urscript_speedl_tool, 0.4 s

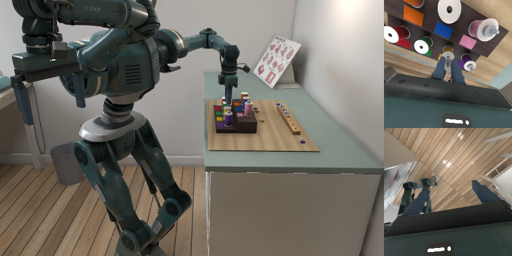R -284 229 621, 0 100 0, -59 0 -81, 110. L 158 453 1335, 0 100 0, 15 0 -99, 16. Base. Camera 568, 0 40 92, 100 0 0

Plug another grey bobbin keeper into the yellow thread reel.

speedl(in_tool([0.000, 0.000, 0.000, 0.00, 0.00, 0.00]), a=5) # right
rq_move(0) # right
speedl(in_tool([0.000, 0.000, 0.040, 0.00, 0.00, 0.00]), a=5) # left
rq_move(230) # left
set_base([0.000, 0.000, 0.000])
